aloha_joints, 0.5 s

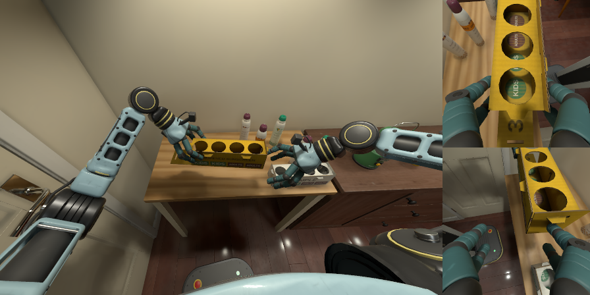R joints 35 111 -49 135 138 -41 23, 357 -236 219, 24 67 -71, 94 -34 0, 92, tips 19 -53 131, 19 55 131, -19 53 131, -19 -53 131. L joints 55 14 -39 85 78 -101 38, 483 -9 227, -17 -55 -82, -96 28 1, 67, tips 19 42 131, 19 -41 131, -19 -42 131, -19 42 131. Torso joints 719. Base. Head -12 48. Camera 130 -18 617, 65 -14 -74, -21 -98 0
[0.965, 0.240, -0.681, 1.490, 1.355, -1.768, 0.670, 0.60, 0.019, 0.042, 0.131, 0.019, -0.041, 0.131, -0.019, -0.042, 0.131, -0.019, 0.042, 0.131, 0.609, 1.936, -0.861, 2.356, 2.406, -0.713, 0.395, 0.82, 0.019, -0.053, 0.131, 0.019, 0.055, 0.131, -0.019, 0.053, 0.131, -0.019, -0.053, 0.131, 0.719, 0.000, 0.000, 0.000, -0.209, 0.838]

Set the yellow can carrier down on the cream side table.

[0.965, 0.237, -0.683, 1.488, 1.355, -1.767, 0.668, 0.47, 0.019, 0.026, 0.129, 0.019, -0.015, 0.127, -0.019, -0.015, 0.127, -0.019, 0.015, 0.127, 0.542, 1.725, -0.652, 2.128, 2.208, -0.985, 0.539, 0.91, 0.019, -0.059, 0.131, 0.019, 0.060, 0.132, -0.019, 0.059, 0.131, -0.019, -0.059, 0.131, 0.719, 0.000, 0.000, 0.000, -0.209, 0.838]
